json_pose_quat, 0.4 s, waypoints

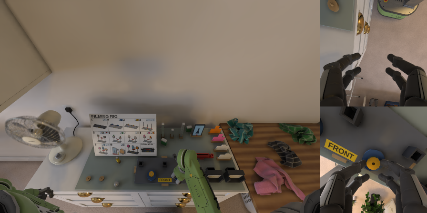R 333 -118 53, 0 0 -100, 53 -85 0, 28, tips 18 -22 147, 18 22 147, -18 18 146, -18 -18 147. L 195 550 104, 0 0 -100, -99 -16 0, 59, tips 18 38 146, 18 -37 147, -18 -37 147, -18 37 147. Base. Camera 113 1 837, 72 0 -70, 0 -100 0
{"right": {"position": [0.333, -0.118, 0.053], "rotation": [0.000, 0.962, 0.273, 0.000], "gripper": 0.028, "thumb": [0.018, -0.022, 0.147], "index": [0.018, 0.022, 0.147], "middle": [-0.018, 0.018, 0.146], "ring": [-0.018, -0.018, 0.147]}, "left": {"position": [0.195, 0.550, 0.104], "rotation": [0.002, 0.763, -0.647, 0.001], "gripper": 0.059, "thumb": [0.018, 0.038, 0.146], "index": [0.018, -0.037, 0.147], "middle": [-0.018, -0.037, 0.147], "ring": [-0.018, 0.037, 0.147]}, "base": [0.000, 0.000, 0.000]}

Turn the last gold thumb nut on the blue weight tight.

{"right": {"position": [0.337, -0.122, 0.053], "rotation": [0.000, 0.913, 0.407, 0.000], "gripper": 0.027, "index": [0.018, 0.021, 0.147], "middle": [-0.018, 0.010, 0.147], "ring": [-0.018, -0.010, 0.147]}, "left": {"gripper": 0.058, "middle": [-0.018, -0.038, 0.147], "ring": [-0.018, 0.038, 0.147]}}
